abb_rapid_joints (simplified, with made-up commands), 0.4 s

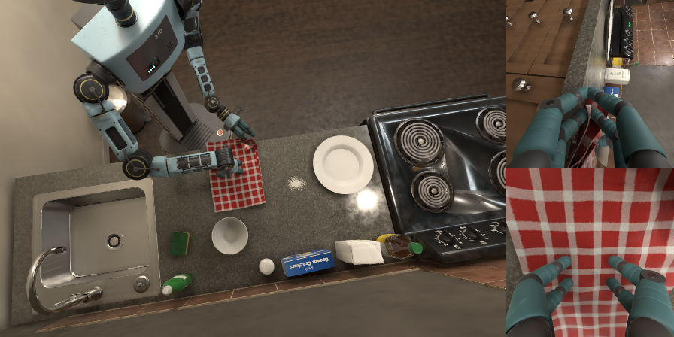R joints 51 28 -70 79 56 -83 2, 498 -139 927, 1 -1 -100, 71 71 0, 50, tips 19 -33 131, 19 33 130, -19 33 131, -19 -33 131. L joints -15 0 -33 90 -93 -29 -88, 475 41 932, 97 -6 -24, 24 -1 97, 0, tips 18 2 132, 19 -7 132, -19 -8 133, -19 8 133. Torso joints 863. Camera 740 -278 2153, -13 17 -98, 81 59 -1
T_ROB_R: MoveAbsJ [51.3,27.9,-70.3,79.2,56.4,-83.4,2.3], v10, fine, tool0;
T_ROB_R: g_MoveTo 49.9;
T_ROB_R: Set_thumb [18.6,-32.9,131.1];
T_ROB_R: Set_index [18.6,33.2,130.5];
T_ROB_R: Set_middle [-18.6,33.1,131.2];
T_ROB_R: Set_ring [-18.6,-33.1,131.3];
T_ROB_L: MoveAbsJ [-15.2,-0.4,-32.7,89.7,-93.1,-29.4,-88.3], v10, fine, tool0;
T_ROB_L: g_MoveTo 0.0;
T_ROB_L: Set_thumb [18.2,2.0,131.5];
T_ROB_L: Set_index [18.6,-7.3,132.1];
T_ROB_L: Set_middle [-18.6,-8.1,132.8];
T_ROB_L: Set_ring [-18.6,7.7,132.8];
Set_torso [862.6];

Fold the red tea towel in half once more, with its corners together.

T_ROB_R: MoveAbsJ [51.2,27.8,-70.4,78.9,56.4,-83.2,2.2], v10, fine, tool0;
T_ROB_R: g_MoveTo 50.1;
T_ROB_R: Set_thumb [18.6,-32.9,131.3];
T_ROB_R: Set_index [18.6,33.2,131.5];
T_ROB_R: Set_middle [-18.6,33.7,131.2];
T_ROB_R: Set_ring [-18.6,-32.8,131.0];
T_ROB_L: MoveAbsJ [-14.7,0.0,-32.0,89.6,-92.3,-28.7,-88.5], v20, fine, tool0;
T_ROB_L: Set_thumb [18.3,-22.9,115.2];
T_ROB_L: Set_index [18.6,28.5,105.6];
T_ROB_L: Set_middle [-18.6,31.4,104.8];
T_ROB_L: Set_ring [-18.6,-31.3,103.8];
